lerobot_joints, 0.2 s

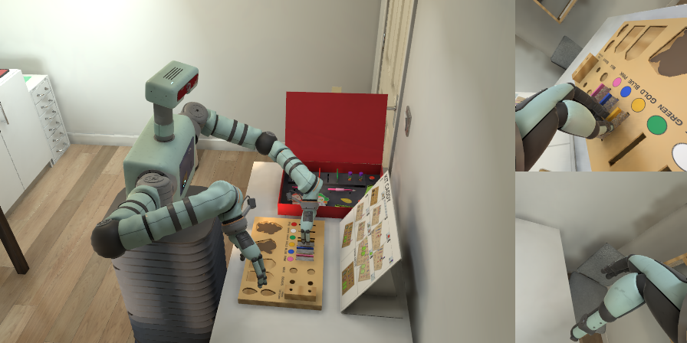R joints 97 115 -72 120 -137 109 -138, 400 -473 349, 0 0 -100, 64 -77 0, 81, tips 13 -10 103, 18 89 104, 3 90 105. L joints 68 25 -61 71 106 -64 -25, 515 -49 48, 2 -5 -100, -1 100 -5, 0, tips 13 -33 105, 18 -46 106, 3 -46 106. Torso joints 246. Base. Camera 562 -1288 1266, -13 80 -59, 99 14 -4
{"right_j1.pos": 97.2, "right_j2.pos": 114.9, "right_j3.pos": -72.1, "right_j4.pos": 120.4, "right_j5.pos": -136.6, "right_j6.pos": 109.4, "right_j7.pos": -138.2, "right_grip.pos": 100, "right_thumb_x.pos": 12.6, "right_thumb_y.pos": -10.3, "right_thumb_z.pos": 103.3, "right_index_x.pos": 17.8, "right_index_y.pos": 89.0, "right_index_z.pos": 104.3, "right_middle_x.pos": 3.4, "right_middle_y.pos": 89.6, "right_middle_z.pos": 105.3, "left_j1.pos": 68.0, "left_j2.pos": 24.6, "left_j3.pos": -60.7, "left_j4.pos": 71.3, "left_j5.pos": 106.5, "left_j6.pos": -64.2, "left_j7.pos": -25.0, "left_grip.pos": 0, "left_thumb_x.pos": 12.7, "left_thumb_y.pos": -33.2, "left_thumb_z.pos": 104.7, "left_index_x.pos": 17.8, "left_index_y.pos": -45.8, "left_index_z.pos": 105.5, "left_middle_x.pos": 3.1, "left_middle_y.pos": -46.3, "left_middle_z.pos": 105.6, "t1.pos": 245.9, "forward.pos": 0.0, "left.pos": 0.0, "turn_left.pos": 0.0}

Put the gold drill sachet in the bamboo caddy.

{"right_j1.pos": 97.1, "right_j2.pos": 114.9, "right_j3.pos": -72.1, "right_j4.pos": 120.4, "right_j5.pos": -136.6, "right_j6.pos": 109.4, "right_j7.pos": -138.2, "right_grip.pos": 100, "right_thumb_x.pos": 12.6, "right_thumb_y.pos": -10.3, "right_thumb_z.pos": 103.3, "right_index_x.pos": 17.8, "right_index_y.pos": 89.0, "right_index_z.pos": 104.3, "right_middle_x.pos": 3.4, "right_middle_y.pos": 89.6, "right_middle_z.pos": 105.3, "left_j1.pos": 68.1, "left_j2.pos": 24.8, "left_j3.pos": -60.8, "left_j4.pos": 71.7, "left_j5.pos": 106.4, "left_j6.pos": -64.2, "left_j7.pos": -24.7, "left_grip.pos": 0, "left_thumb_x.pos": 12.7, "left_thumb_y.pos": -33.7, "left_thumb_z.pos": 104.2, "left_index_x.pos": 17.8, "left_index_y.pos": -45.8, "left_index_z.pos": 105.0, "left_middle_x.pos": 3.1, "left_middle_y.pos": -46.3, "left_middle_z.pos": 105.1, "t1.pos": 245.9, "forward.pos": 0.0, "left.pos": 0.1, "turn_left.pos": 0.0}
